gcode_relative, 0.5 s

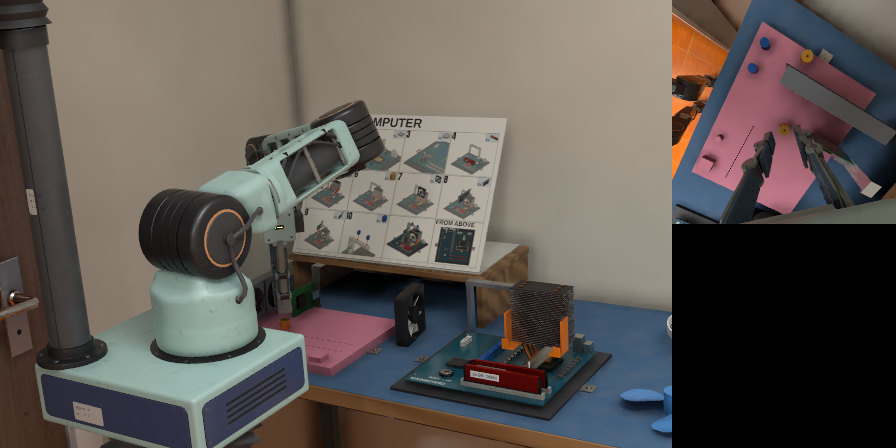R 566 294 60, 0 0 -100, 71 71 0, 34. Base. Camera -940 -894 726, 79 55 -27, 55 -83 -8

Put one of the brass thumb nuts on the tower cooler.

G91 G1 X0.1 Y0.7 Z-12.1 A-0.1 B0.0 C0.1 S34.2
